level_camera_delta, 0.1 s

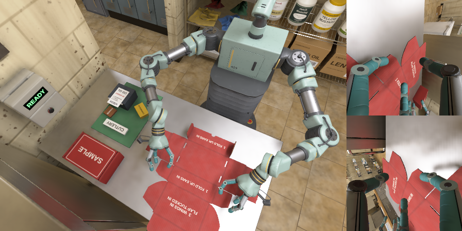R -131 919 243, -4 64 -76, 59 63 50, 76, tips 0 -46 146, 40 23 147, -40 23 146. L 177 918 83, -61 64 -47, -7 -63 -78, 76, tips 0 46 147, 41 -23 147, -40 -23 147. Base. Camera 985, -6 88 48, 100 7 0

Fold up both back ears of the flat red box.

R499508499500500500501t500500500i500500500m500500500 L498510501500500500501t500500500i500500500m500500500 B500500500
